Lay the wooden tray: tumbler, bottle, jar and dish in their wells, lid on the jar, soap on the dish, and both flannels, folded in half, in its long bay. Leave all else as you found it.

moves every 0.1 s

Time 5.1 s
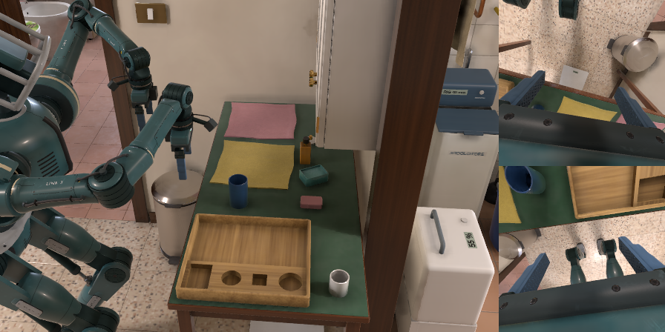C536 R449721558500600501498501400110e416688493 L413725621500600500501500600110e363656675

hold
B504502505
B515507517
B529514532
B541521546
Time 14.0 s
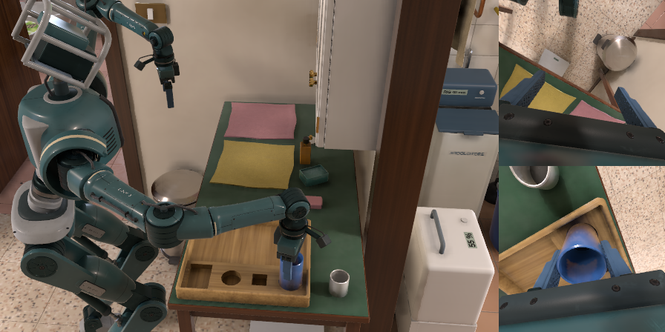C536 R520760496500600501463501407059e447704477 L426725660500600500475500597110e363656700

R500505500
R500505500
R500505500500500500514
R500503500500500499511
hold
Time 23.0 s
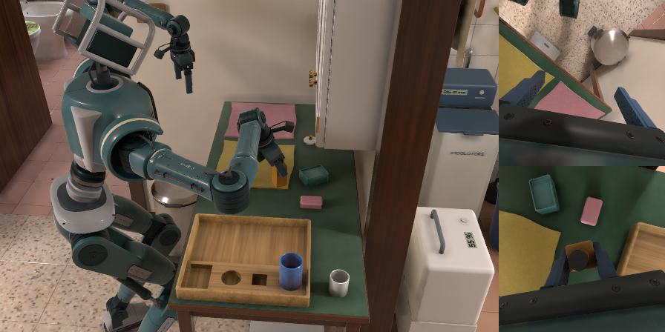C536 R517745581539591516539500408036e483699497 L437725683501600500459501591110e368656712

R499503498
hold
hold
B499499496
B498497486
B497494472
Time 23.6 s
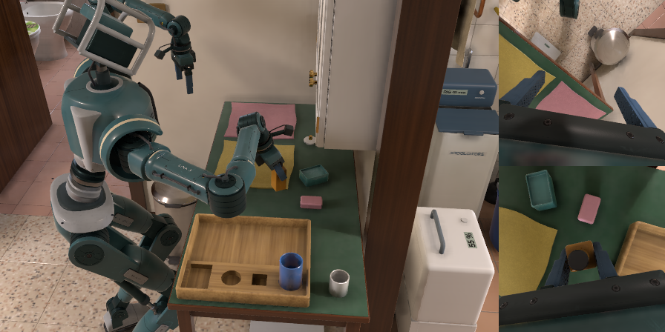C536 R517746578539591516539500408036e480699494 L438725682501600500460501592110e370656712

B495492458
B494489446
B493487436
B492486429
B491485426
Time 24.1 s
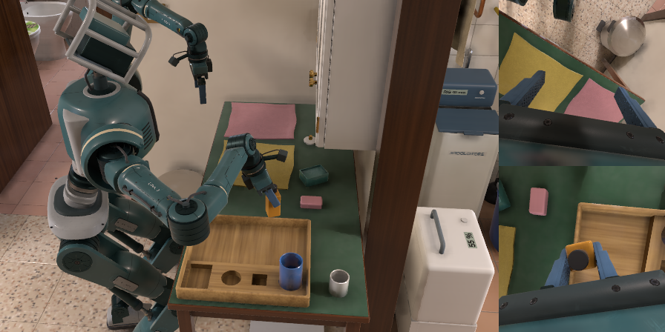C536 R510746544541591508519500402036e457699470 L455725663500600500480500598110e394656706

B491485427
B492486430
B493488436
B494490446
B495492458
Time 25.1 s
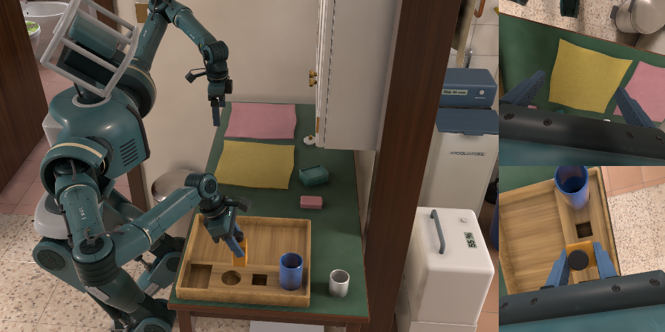C536 R489746500542591496490500401036e417699445 L471725630500600500509500600110e425656689

hold
R508505498
R516510496
R523516494
R526518493
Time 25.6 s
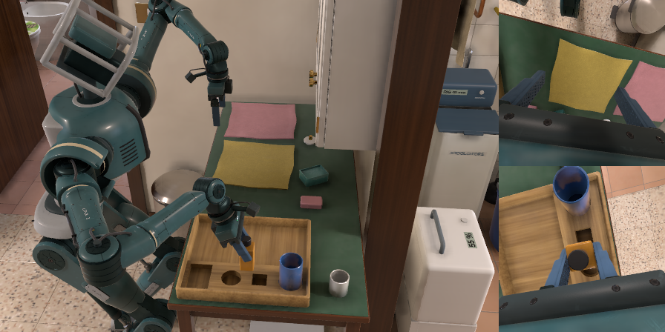C536 R495750499542591496490500401036e420700446 L471725630500600500510500600110e425656689

R520517494
R512514497
R505508499
hold
hold
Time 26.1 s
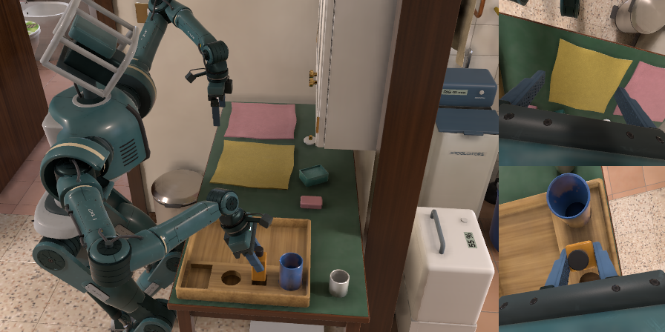C536 R501756497542591496490500401036e423703448 L471725630500600500510500600110e425656689

hold
hold
hold
R501499501
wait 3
R500501500
R500503500500501500500
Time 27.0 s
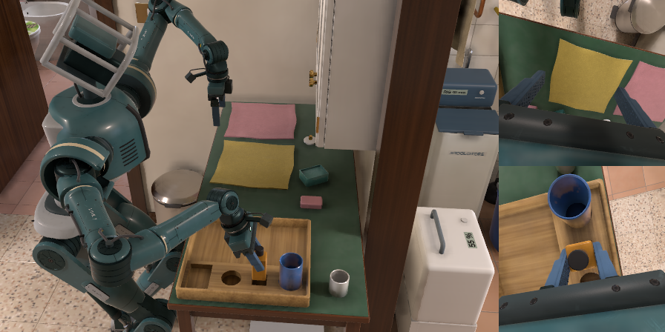C536 R501756498542591496490500401036e423703448 L471725630500600500510500600110e425656689

R500505501
R500505501500501499500
R499505500
R499506500
R500506500
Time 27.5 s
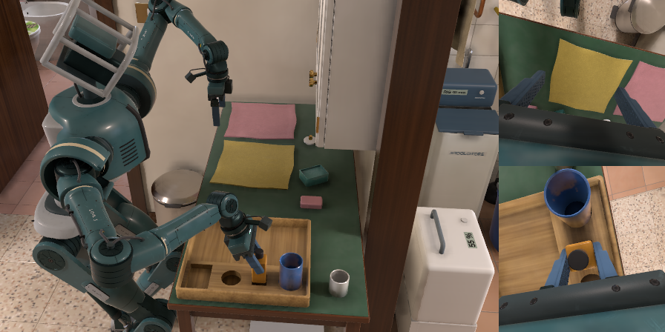C536 R501759498543590495488500401036e423704448 L471725630500600500510500600110e425656689

R500506500
R500505500
R500505500
R500505500
R500506500
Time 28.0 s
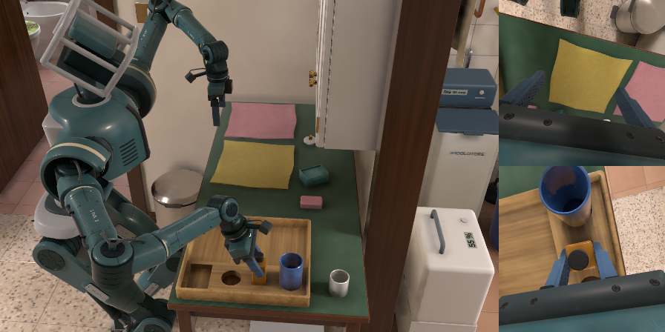C536 R501762498543590495488500401036e423705448 L471725630500600500510500600110e425656689

R500506500
R500505500500500500514
R500503500500500500510
hold
hold
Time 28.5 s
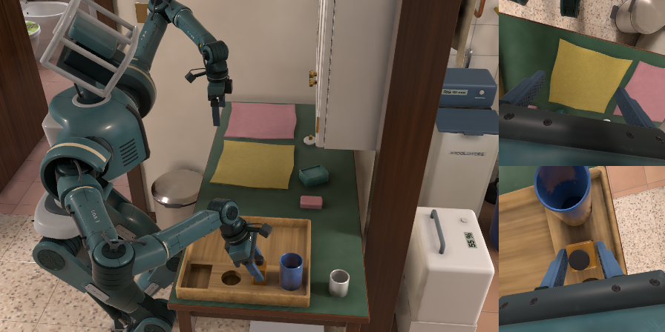C536 R501764498542590495488500401046e423706448 L471725630500600500510500600110e425656689

hold
hold
R498489500
R497478500
R496470501
R496469501
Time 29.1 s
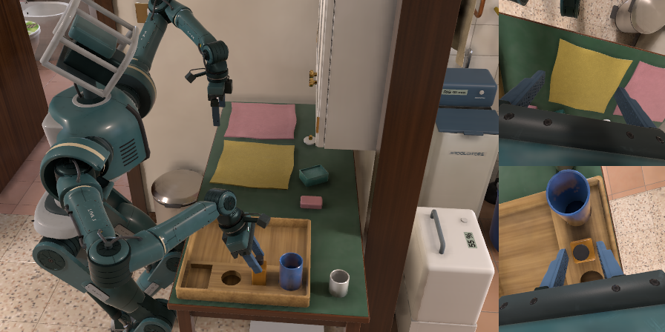C536 R500755498543590495488500401046e422703448 L471725630500600500510500600110e425656689

R498468500
R503471500500502500500
R520482498500506500500e515490508
R539495496500509501530
R554505494500511501500
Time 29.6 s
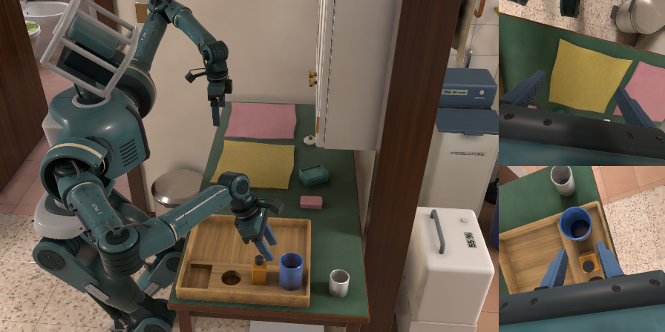C536 R511745497541591492479500402051e428698451 L471725630500600500510500600110e425656689

R561510494500513501500
R563513495500514500500
R562516496500514500500
R556518497499515499500
R548520499499516499500
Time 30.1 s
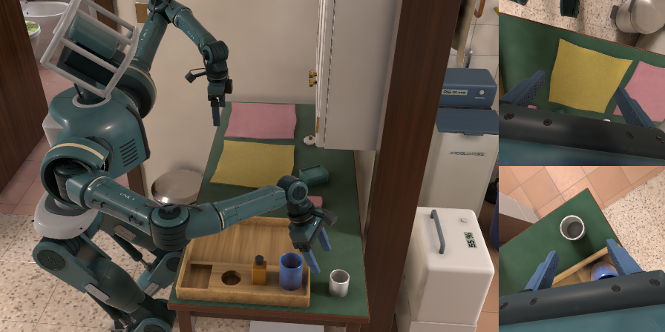C536 R542753495536591482454500411076e451701472 L471725630500600500510500600110e425656689

R532518501499515498500
R516515501498513498500
R505509500499508499500
R501504500500503499500
hold
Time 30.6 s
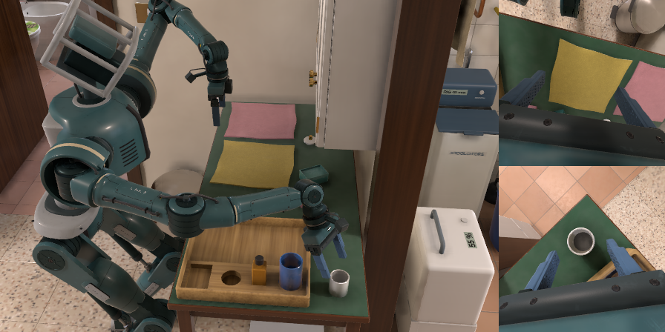C536 R548759496534591475441500420076e458704485 L471725630500600500510500600110e425656689

R500500500
R501501500
R503507499
R505515498
R507520496
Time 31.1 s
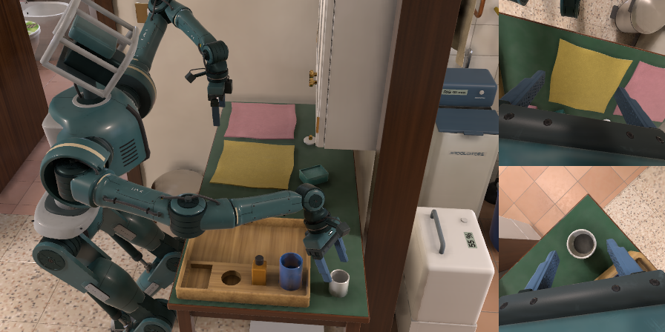C536 R550763495534591475441500419076e459706487 L471725630500600500510500600110e425656689

R507520496
R507518496
R506515496
R503508497
hold
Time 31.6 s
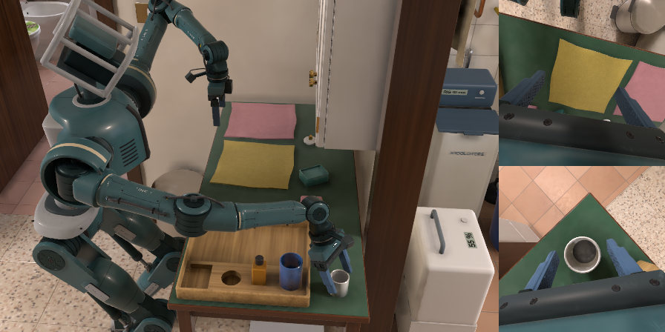C536 R552770493534591475441500419076e460710492 L471725630500600500510500600110e425656689

hold
R500500500499500500460
R500500500500500500460
R500500500500500500460
R500500500500500500460
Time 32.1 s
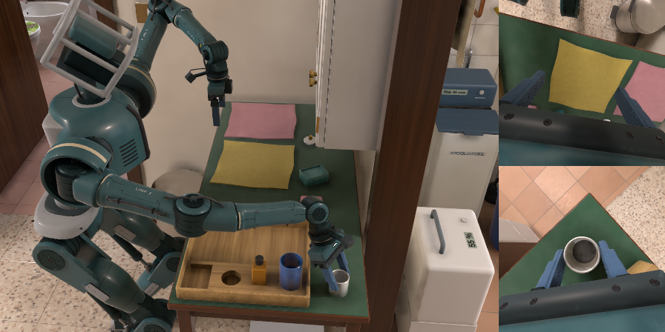C536 R552770493534591475441500419050e460710492 L471725630500600500510500600110e425656689

R500500500500500500460
R500500500500500500490
R500500500500500500490
R500500500500500500490
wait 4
R500490500
R498478501500501500500
R491467501500502500500
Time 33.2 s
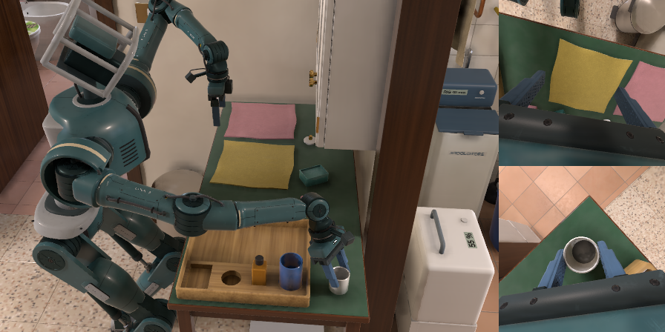C536 R552766493534591475440500420049e460708491 L471725630500600500510500600110e425656689

R484462502500503500500
R475456502501505501500
R467451503501507501500
R460451504501508501500
R455456505500508501500
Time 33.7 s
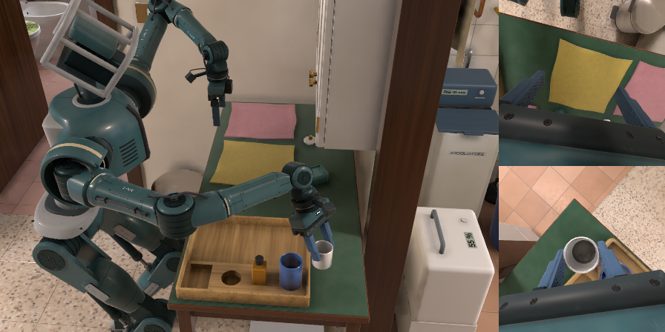C536 R538742495532591472433501426049e453696476 L471725630500600499510500600110e425656689

R450463506500509501500
R445470506500510501500
R440479506501510501500
R438490506500511501500
R439505506500512501500e478498479
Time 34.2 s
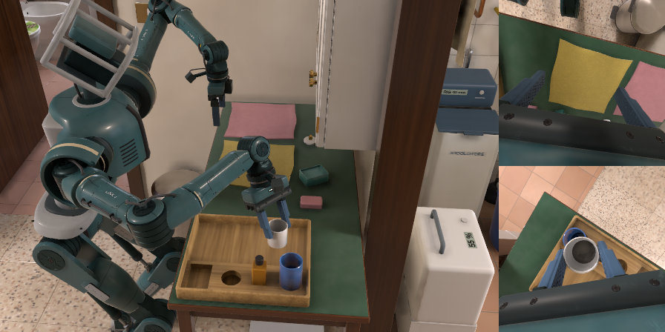C536 R508729497526591467421501438049e441690462 L470725630500600499510500600110e425656689

R442518505500512501500e479497482
R449534504500511501500e483505485
R458545504500511501500e490515490
R471550503500510500500e496519495
R482547501500508500500e500518499
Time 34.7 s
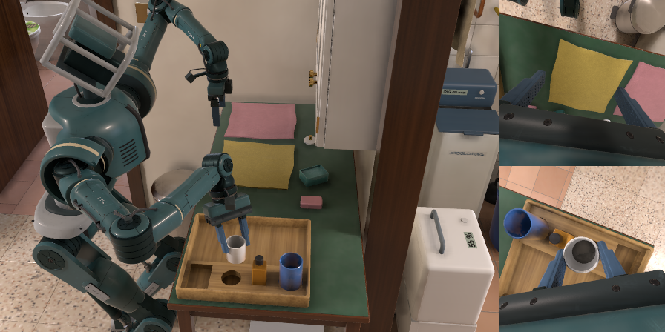C536 R484747499519591462411500455049e434695455 L470725630500600499510500600110e425656689

R490537501500505500500
R495526501500503500500
R498514500
hold
hold
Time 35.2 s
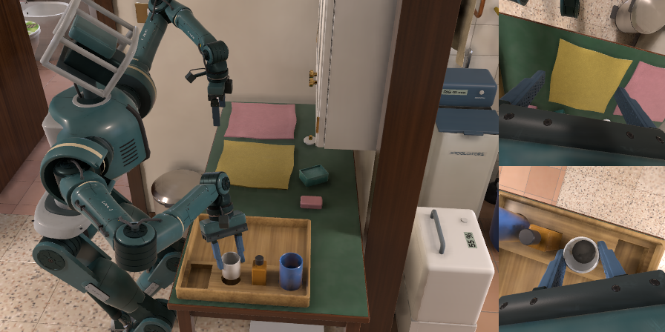C536 R482759499517591461408500460049e435700455 L471725630500600500510500600110e425656689

hold
R500501500
R500503500
R500505500
R500506500501500501500
R499506500
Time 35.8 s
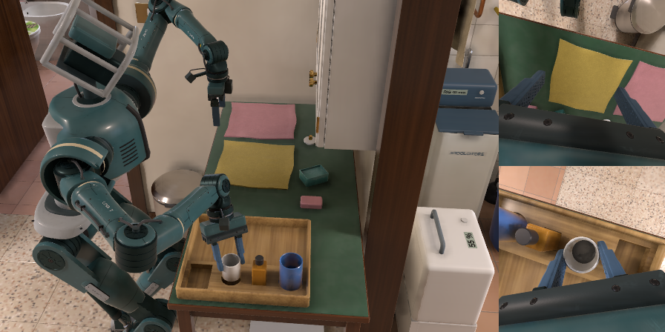C536 R482761499517591462408500460049e435700455 L471725630500600500510500600110e425656689

R499505499
R500505500
R500506500
R500506500
R500506500
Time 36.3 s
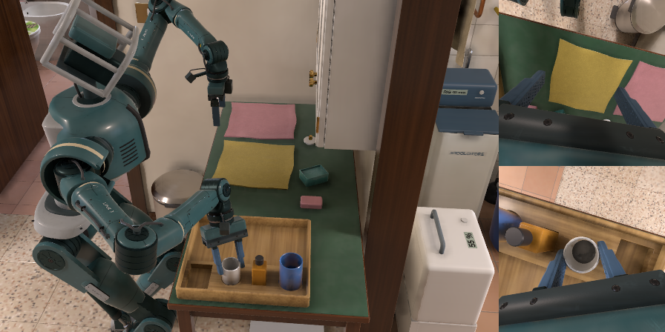C536 R482764499516591462408500460049e435702455 L471725630500600500510500600110e425656689

R500505500
R500505500
R500505500
R500506500
R500505500500500500515
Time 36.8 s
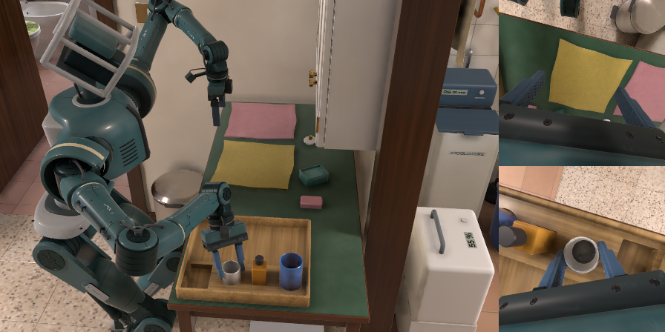C536 R482767499516591462408500460049e435703456 L471725630500600500510500600110e425656689

R500503500500500500509
hold
hold
hold
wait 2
L503498503499497499500
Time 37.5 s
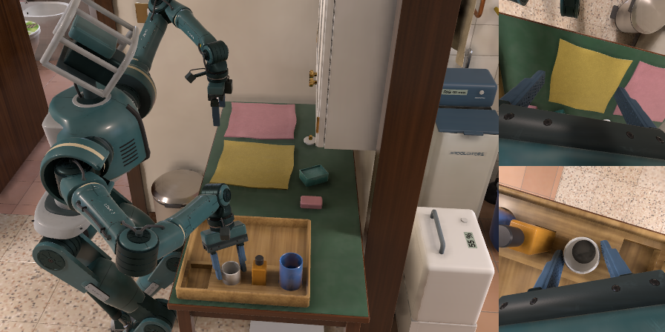C536 R482768499516591462408500460058e435704456 L471725630500600500510500600110e425656689

L508496507498492497500
L515492513497485495500
L520489519496479493500
L524487525494473492500
L527486531491468491500
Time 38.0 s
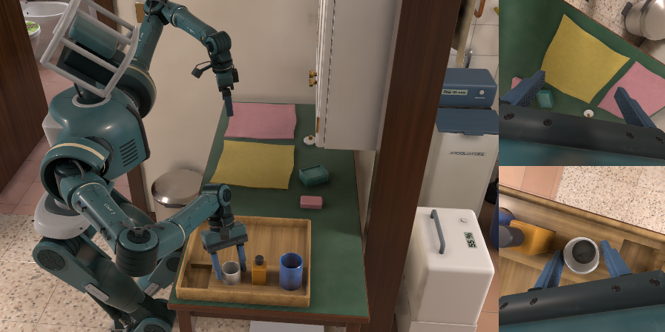C536 R482768499516591462408500460058e435703456 L479720638511599494479508597110e419660694

L529485538489464491500
L530487543486461491500
L529490546484458492500
L529495547481456494500
L528501547479455496500e491541514
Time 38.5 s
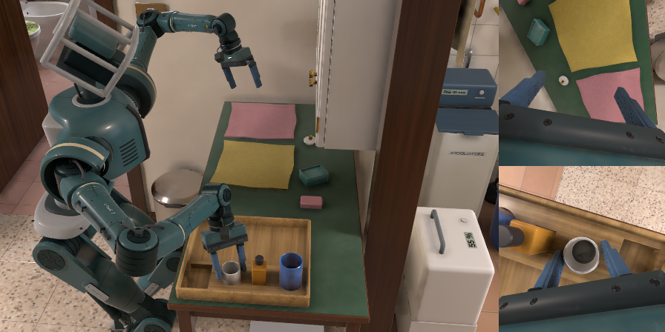C536 R482768499516591462408500460058e435703456 L494714661533593484423537553110e410678704

L528508544478456498500
L528513537477457499500
R500500500 L530519529476460501500e512547503
L532522519476463503500e519545499
L532524510477466506500e525541494
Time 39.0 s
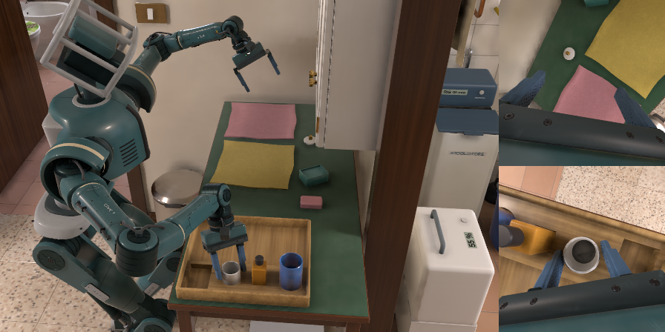C536 R482767499516591462408500460058e435703456 L509723679548585477414540469110e413702707

L533522501479470506500e527533491
L534520493482473506500e530527488
L533517487484476506500e531522486
L530513483487480506500e530516485
L527510482489483505500e527510486
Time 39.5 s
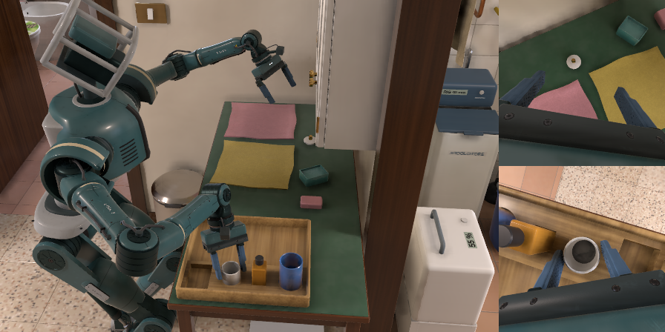C536 R482767499516591462408500460058e435703456 L526733675550582473437513423110e429716701

L523506482492486504500e523506487
L519504484494489503500e520505488
L514502487495492502500e515502491
L509501492497495502500e510501494
L505500496e505500497
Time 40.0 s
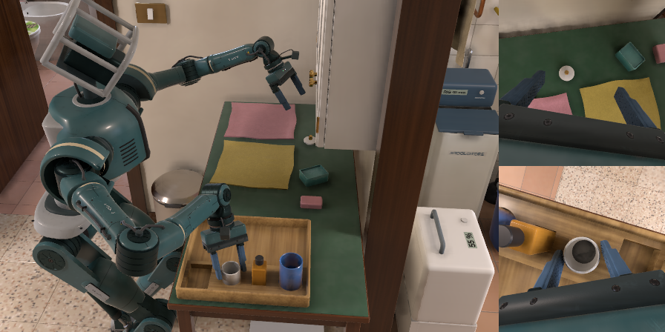C536 R482768499516591462408500460058e435703456 L535735668550582473452500412110e439718695

hold
hold
hold
R499490502
R499479503 L499499500500499500470
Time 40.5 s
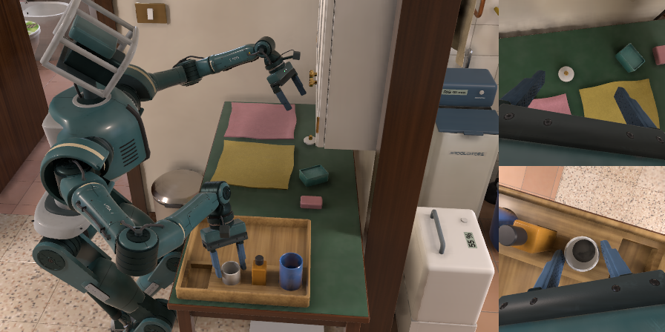C536 R481765499516591462408500460058e435703456 L536735668550582473453500412110e440718695

R499472502501501500500 L497499498500498500500
R500472499502503500500 L492498495500496500500
R502477490506507500500 L482495485500489502500
R505483481510511499500 L474492473501482503500
R506486476512514499500 L476496458501479503500
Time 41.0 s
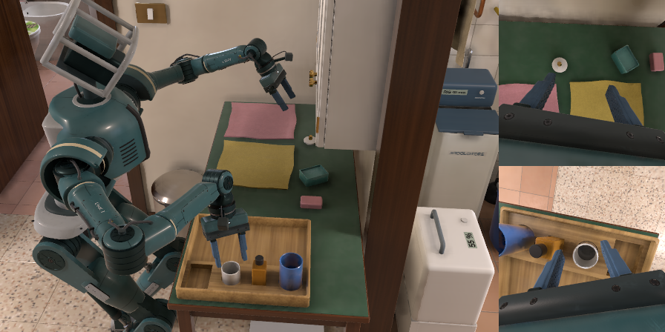C536 R483753494513595470404504472058e430698452 L527732659553583484471500404080e436717697

R506487476512516500500 L484501449501477502500
R506488477511515501500 L495509444500477501500
R506489478510514501500 L504515444500479500500
R506489479509513501500 L512523447500481500500
R505490480509513501500 L517528451500482499500
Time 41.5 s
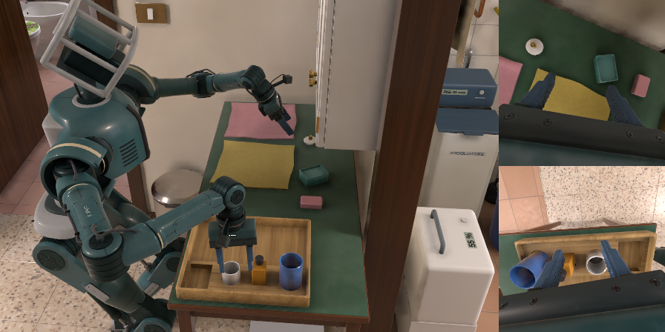C536 R486746482505599487400505499058e421698447 L528740630554584505509501400080e453724682

R505490482508512501500 L522535457500482499500
R504491484507511502500 L525539463500484498500e522513458
R504492486506509502500 L525540471500487498500e516507466
R503493488505508502500 L523536479500489498500e511506472
R502495491504506501500 L518529486500492498500e508503479
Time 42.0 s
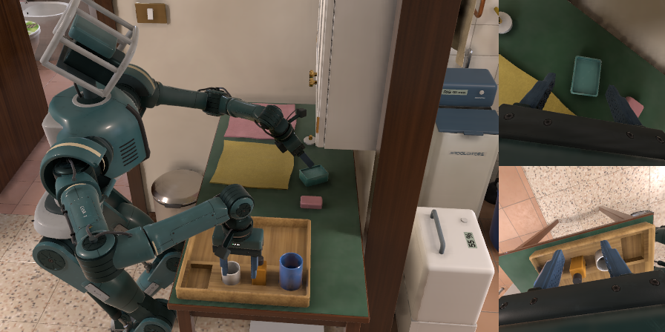C536 R488742475500600498401501517058e419697446 L541760614553582520534501406080e464730661

R502497494502504501500 L512521491499495499500e506498488
R501498497501502500500 L507511497499497499500e503497496
hold
hold
hold
hold
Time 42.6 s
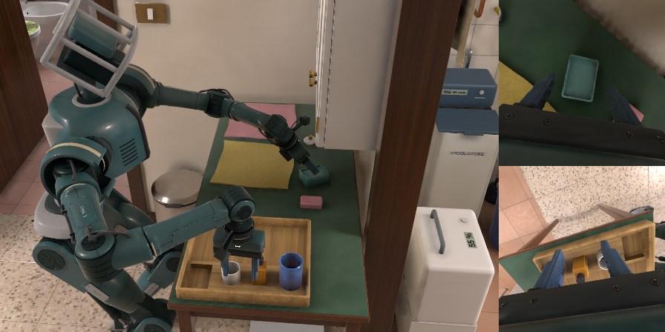C536 R488741474500600500402500520058e419697446 L543764613554582521537500407080e466730658

hold
L502506501
L504512502
L506515503
L508515503500499500500
L508513503
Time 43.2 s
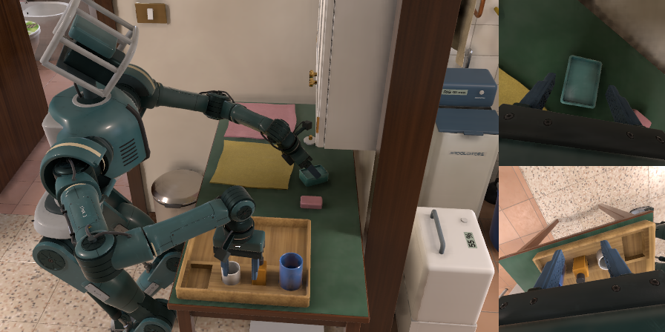C536 R488741474500600500402500520058e419697446 L546769614553582522538500407080e466731657

L507510502
L504506502
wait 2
L500499500500500500460
L500499500500500500460
L500500500500500500460
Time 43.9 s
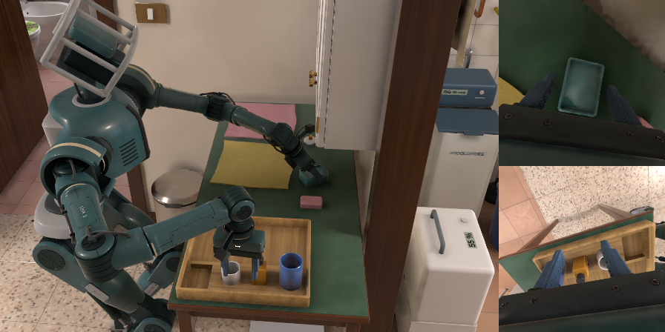C536 R488741474500600500402500520058e419697446 L548772615553582522538500408080e466732656

hold
hold
hold
hold
L500500500500500500460
L500500500500500500460
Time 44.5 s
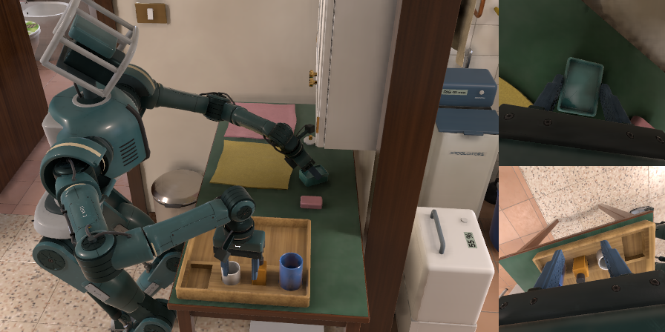C536 R488741474500600500402500520058e419697446 L548772615553582522538500408058e466732656

L500500500500500500490
L500500500500500500490
L500500500500500500490
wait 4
L498489499500501500500
L495479497500503501500
L484475490501508503500
L471478482502514506500
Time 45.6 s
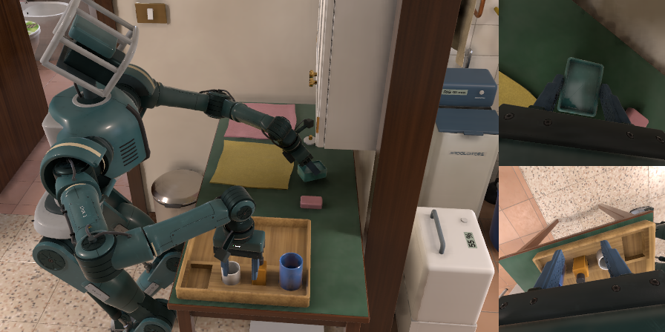C536 R488741474500600500402500520058e419697446 L544766613553583519533501406058e466730658

L460480472502520509500
L453481466502524510500
L450484461502525509500
L451487459501524508500
L452490456500523508500
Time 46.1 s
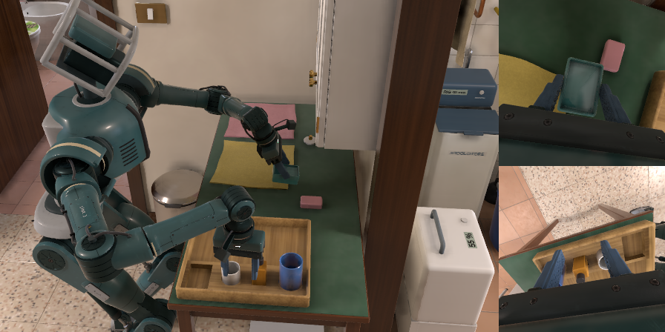C536 R488741474500600500402500520058e419697446 L521757594544590502492506400058e467728659

L452491454500523507500
L453492452500523505500
L455493451499523504500
L456495451499522504500
L457496450498522504500
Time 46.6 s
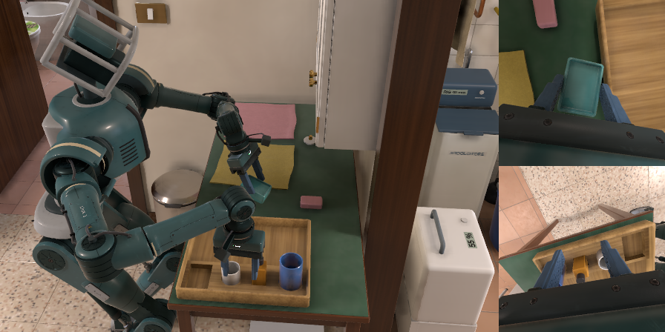C536 R488741474500600500402500520058e419697446 L497753569532594485452503412058e470728647

L458497449497522503500
L459498448497523502500
L461499447496523501500
L462500446495524501500
L464501445494525500500
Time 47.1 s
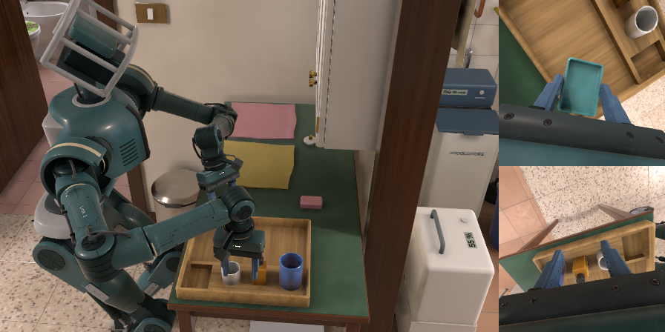C536 R488741474500600500402500520058e419697446 L476752541519593469420496440058e472729627

L466503444494526499500
L469505442492528498500e491506464
L473507442490530497500
L481508448489530495500
L490509457489527495500
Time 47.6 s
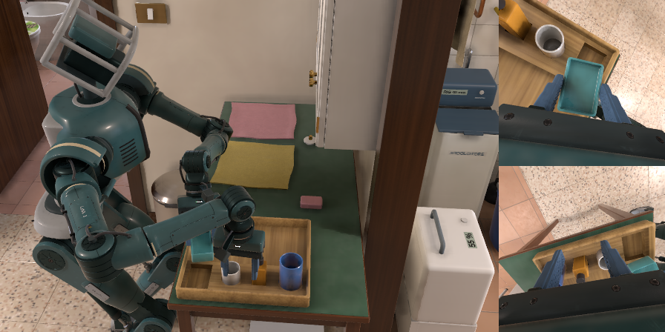C536 R488741474500600500402500520058e419697446 L461755511502587450401496489058e468731609

L496511470491520496500
L499512482494513497500
L500507492
L501502498
L501500500
